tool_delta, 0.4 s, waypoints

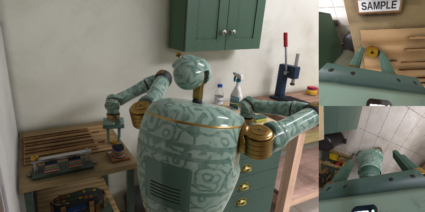R 429 628 1242, 0 100 0, 87 0 -49, 110. L -230 672 1363, -1 100 -1, -99 -1 -17, 43. Base. Camera 1564, 1 33 94, 100 -2 0

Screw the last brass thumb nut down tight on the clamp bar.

R500500500 L500501504500500500475 B500500500
